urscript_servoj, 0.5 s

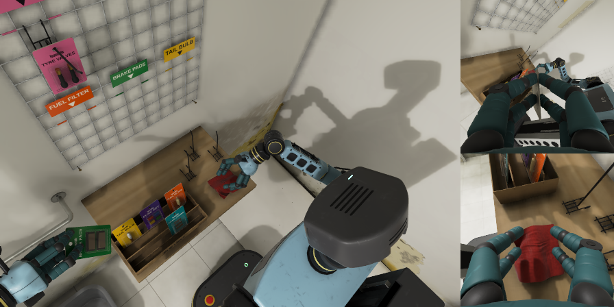R joints -1 36 -12 124 68 -76 47, 399 -110 851, 18 68 -71, 96 -27 0, 38, tips 19 -27 132, 19 27 131, -19 32 132, -19 -34 132. L joints 10 67 22 90 135 -97 79, 424 363 1129, 22 -92 -34, -57 -40 72, 0, tips 19 6 130, 19 -6 130, -19 -6 130, -19 6 130. Torso joints 666. Base. Camera 148 285 1818, 29 -42 -86, -66 -73 14
servoj([-0.0216, 0.6309, -0.2126, 2.1635, 1.1890, -1.3292, 0.8192]) # right
rq_move(169) # right
set_thumb([0.019, -0.027, 0.132]) # right
set_index([0.019, 0.027, 0.131]) # right
set_middle([-0.019, 0.032, 0.132]) # right
set_ring([-0.019, -0.034, 0.132]) # right
servoj([0.1692, 1.1701, 0.3907, 1.5711, 2.3513, -1.6863, 1.3802]) # left
rq_move(255) # left
set_thumb([0.019, 0.006, 0.130]) # left
set_index([0.019, -0.006, 0.130]) # left
set_middle([-0.019, -0.006, 0.130]) # left
set_ring([-0.019, 0.006, 0.130]) # left
set_torso([0.666])
set_base([0.000, 0.000, 0.0000])

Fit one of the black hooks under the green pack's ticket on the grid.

servoj([0.0405, 0.5484, -0.2559, 2.3206, 0.8757, -1.3920, 1.3049]) # right
rq_move(173) # right
set_thumb([0.019, -0.026, 0.132]) # right
set_index([0.019, 0.026, 0.131]) # right
set_middle([-0.019, 0.026, 0.131]) # right
set_ring([-0.019, -0.027, 0.131]) # right
servoj([0.1692, 1.1704, 0.3915, 1.5713, 2.3522, -1.6865, 1.3814]) # left
set_thumb([0.019, -0.008, 0.123]) # left
set_index([0.019, 0.015, 0.118]) # left
set_middle([-0.019, 0.014, 0.119]) # left
set_ring([-0.019, -0.016, 0.116]) # left
set_base([0.000, 0.000, 0.0001])
